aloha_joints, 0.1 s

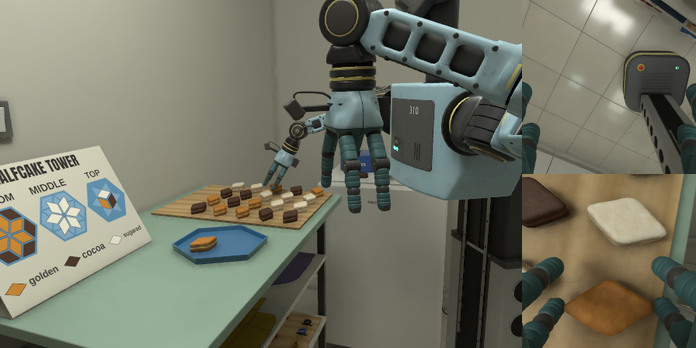R joints 81 116 -101 95 -84 42 -96, 336 -659 50, 46 -14 -87, -30 -96 0, 65, tips 19 -41 131, 19 40 131, -19 44 131, -19 -45 131. L joints 117 80 -87 118 -71 113 -48, 360 336 271, 0 0 -100, 0 -100 0, 112, tips 19 66 131, 19 -66 131, -19 -66 131, -19 66 131. Torso joints 728. Base. Camera 545 885 419, -11 -97 -21, -99 12 -4
[2.036, 1.404, -1.526, 2.067, -1.245, 1.971, -0.838, 1.00, 0.019, 0.066, 0.131, 0.019, -0.066, 0.131, -0.019, -0.066, 0.131, -0.019, 0.066, 0.131, 1.419, 2.027, -1.756, 1.662, -1.470, 0.739, -1.682, 0.58, 0.019, -0.041, 0.131, 0.019, 0.040, 0.131, -0.019, 0.044, 0.131, -0.019, -0.045, 0.131, 0.728, 0.000, 0.000, 0.000]

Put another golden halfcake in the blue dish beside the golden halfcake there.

[2.036, 1.404, -1.525, 2.067, -1.244, 1.971, -0.838, 1.00, 0.019, 0.066, 0.131, 0.019, -0.066, 0.131, -0.019, -0.066, 0.131, -0.019, 0.066, 0.131, 1.419, 2.052, -1.693, 1.686, -1.473, 0.802, -1.675, 0.63, 0.019, -0.043, 0.131, 0.019, 0.043, 0.131, -0.019, 0.043, 0.131, -0.019, -0.042, 0.131, 0.728, 0.000, 0.000, 0.000]
